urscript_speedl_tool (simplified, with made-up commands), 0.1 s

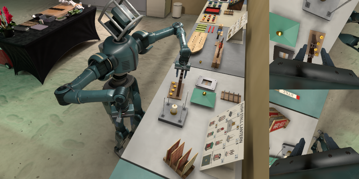R -83 762 593, 0 100 1, -99 0 -10, 66. L 329 857 1115, -1 100 0, -95 -1 32, 48. Base. Camera 1086, -2 66 75, 100 4 0

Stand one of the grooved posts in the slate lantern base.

right: speedl(in_tool([0.000, 0.000, 0.000, 0.00, 0.00, 0.00]), a=5)
right: rq_move(102)
left: speedl(in_tool([-0.001, -0.003, 0.100, 0.00, 0.00, 0.00]), a=5)
left: rq_move(144)
set_base([0.000, 0.000, 0.00])
